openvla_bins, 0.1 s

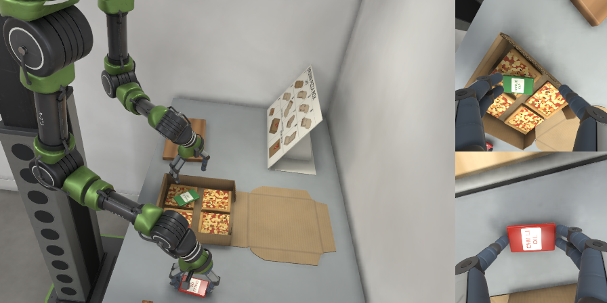R -94 376 1076, -10 76 64, -98 -20 9, 74, tips 0 -45 145, 12 47 146, -12 46 145. L -129 72 1315, -9 76 64, 83 -29 47, 90, tips 0 54 145, 12 -53 147, -12 -52 147. Base. Camera 1828, 9 -76 -64

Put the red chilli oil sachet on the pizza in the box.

130 117 123 128 126 127 120 128 128 128 128 128 128 128 128 128 128 128 128 128 128 128 184 128 128 128 128 128 128 128 128 128 128 128 128
